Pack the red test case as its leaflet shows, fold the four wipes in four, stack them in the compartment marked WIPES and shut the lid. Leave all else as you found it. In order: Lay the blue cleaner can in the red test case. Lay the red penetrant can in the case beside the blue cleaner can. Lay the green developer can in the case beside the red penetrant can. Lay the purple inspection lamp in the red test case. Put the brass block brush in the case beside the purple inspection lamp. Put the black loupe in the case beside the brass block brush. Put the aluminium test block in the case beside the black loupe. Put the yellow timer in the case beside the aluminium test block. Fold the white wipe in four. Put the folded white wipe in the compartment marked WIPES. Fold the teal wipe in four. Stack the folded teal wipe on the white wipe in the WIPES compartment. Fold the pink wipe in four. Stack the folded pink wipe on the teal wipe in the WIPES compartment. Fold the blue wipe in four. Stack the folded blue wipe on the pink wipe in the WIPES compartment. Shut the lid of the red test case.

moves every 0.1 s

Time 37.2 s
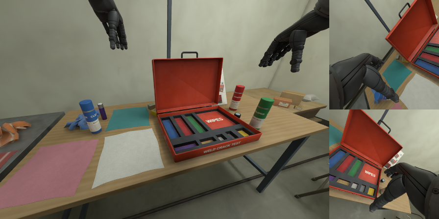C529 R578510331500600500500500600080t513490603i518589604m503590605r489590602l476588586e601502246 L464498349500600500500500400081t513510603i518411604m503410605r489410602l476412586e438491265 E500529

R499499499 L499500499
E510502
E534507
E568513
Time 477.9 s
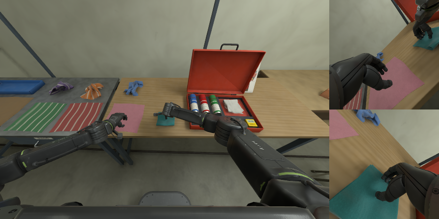C549 R502655369500600502499498600035t512516604i518564605m503564605r489564602l477566592e560590300 L441633340506594534483534408024t513479605i518442605m503443605r490442602l477440592e379581255 E500549

R501501475
R501501475t500498501
R501501475499498500500
R501500475t500498501
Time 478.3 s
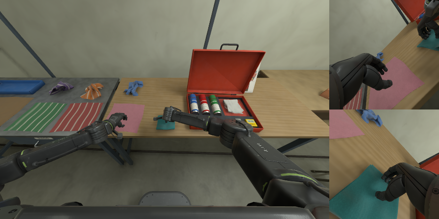C549 R502655362500600502497498600035t512516604i518564605m503564605r489564602l477566592e565592298 L441633340506594534484534408024t513479605i518442605m503443605r490442602l477440592e379581255 E500549

R501501475
R502501475500499500500t500497500
R501501475500498500500e512502495
R502501475t501497500e511501496
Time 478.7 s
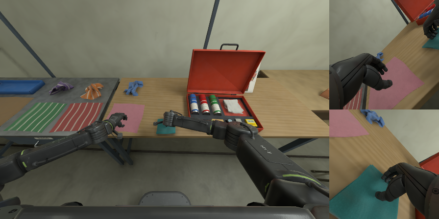C549 R502655355500600502495498600035t512516605i518564605m503564605r489564602l477566592e569593296 L441633340506594534484534408024t513479605i518442605m503443605r490442602l477440592e379581255 E500549

R501501476t501497500
R501501477500499500500
R501501479
R501501482500499500500
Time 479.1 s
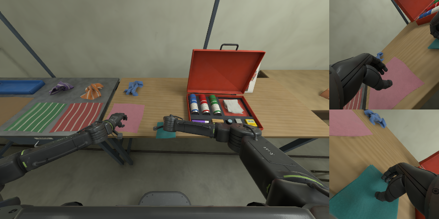C549 R502655347500600502494498600036t513515604i518564605m503564605r489564602l477566592e572594295 L441633340506594534484534408024t513479605i518442605m503443605r490442602l477440592e379581255 E500549

R501500486
R501497491500499500500
R501494495
R501489498
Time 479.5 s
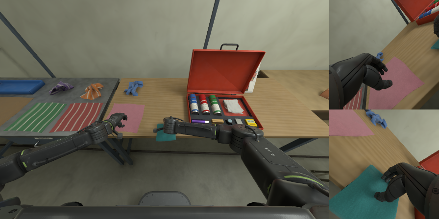C549 R502655344500600502493498600037t513513604i518564605m503564605r489564602l477566592e574594294 L441633340506594534484534408024t513479605i518442605m503443605r490442602l477440592e379581255 E500549

R501485499t499501500
R501483499
R501482499
R501484499t500501500
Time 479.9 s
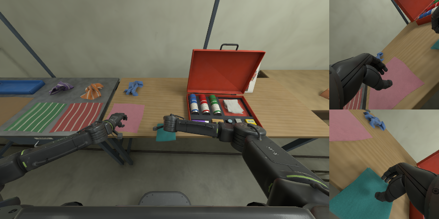C549 R502649344500600502493498600037t512514605i518564605m503564605r489564602l477566592e575593295 L441633340506594534484534408024t513479605i518442605m503443605r490442602l477440592e379581255 E500549

R501487499
hold
R501495499
hold
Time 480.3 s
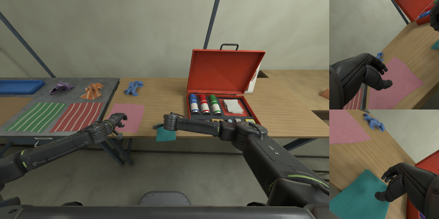C549 R502647344500600502493498600036t513515605i518564605m503564605r489564602l477566592e576591295 L441633340506594534484534408024t513479605i518442605m503443605r490442602l477440592e379581255 E500549

hold
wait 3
R500500500
hold
hold
